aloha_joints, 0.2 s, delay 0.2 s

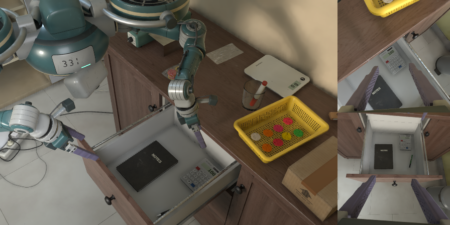R joints 70 34 -55 94 -84 89 -45, 357 -49 951, -7 53 -85, 98 17 3, 80. L joints 82 53 -94 96 66 -88 -61, 387 315 845, 12 31 -94, 96 -29 3, 68. Torso joints 503. Camera 1005 -91 1757, -61 28 -74, 42 91 0
[1.436, 0.928, -1.641, 1.672, 1.159, -1.531, -1.072, 0.85, 1.216, 0.591, -0.966, 1.633, -1.470, 1.562, -0.783, 1.00, 0.503]

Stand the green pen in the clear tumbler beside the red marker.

[1.317, 0.598, -1.551, 1.170, 1.312, -1.414, -1.066, 0.85, 1.216, 0.591, -0.966, 1.632, -1.469, 1.562, -0.783, 1.00, 0.503]
